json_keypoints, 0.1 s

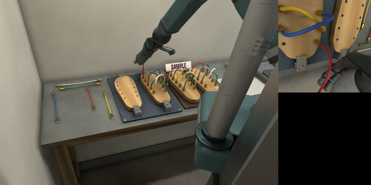R 485 481 107, 86 19 -47, -49 58 -65, 22, tips 15 29 124, 21 65 126, 4 65 125. Base. Camera -436 279 612, 77 18 -61, 27 -96 6
{"arm": {"points": [381.9, 457.6, 163.7, 495.4, 468.5, 121.0, 475.2, 492.8, 93.7], "thumb": [15.0, 28.6, 124.2], "index": [21.3, 65.5, 125.6], "middle": [4.1, 65.2, 125.4]}, "base": [0.0, 0.0, 0.000]}

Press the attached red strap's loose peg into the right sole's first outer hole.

{"arm": {"points": [383.1, 456.4, 161.2, 496.8, 467.2, 118.7, 476.2, 491.8, 91.1], "thumb": [15.0, 28.4, 124.3], "index": [21.2, 65.0, 125.8], "middle": [4.1, 65.2, 125.5]}, "base": [0.1, 0.0, 0.000]}
